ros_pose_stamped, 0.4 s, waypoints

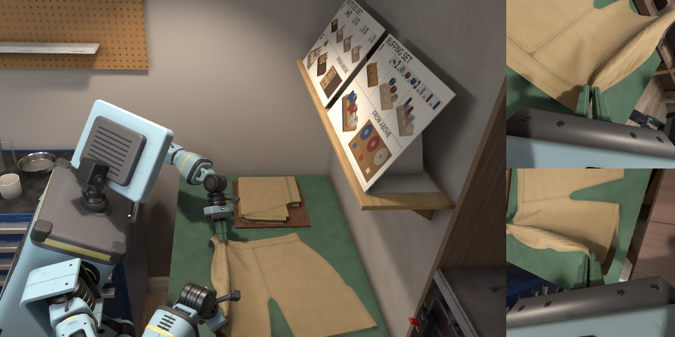R 462 -262 155, 33 36 -87, 35 -90 -24, 2. L 516 152 82, 5 -66 -75, -81 -46 36, 8. Base. Camera 365 -1084 1241, 17 81 -56, 98 -18 4
right_pose: {position: {x: 0.4617, y: -0.2621, z: 0.1553}, orientation: {x: -0.955, y: -0.153, z: -0.198, w: 0.157}}
right_gripper: {position: 0.0020}
left_pose: {position: {x: 0.5164, y: 0.1519, z: 0.0820}, orientation: {x: 0.836, y: -0.417, z: 0.183, w: 0.307}}
left_gripper: {position: 0.0079}
base: {forward: 0.0000, left: 0.0000, turn_left: 0.000}

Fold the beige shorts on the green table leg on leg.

right_pose: {position: {x: 0.5103, y: -0.2597, z: 0.2003}, orientation: {x: -0.968, y: -0.039, z: -0.180, w: 0.173}}
right_gripper: {position: 0.0000}
left_pose: {position: {x: 0.5281, y: 0.1527, z: 0.0972}, orientation: {x: 0.879, y: -0.315, z: 0.143, w: 0.326}}
left_gripper: {position: 0.0060}
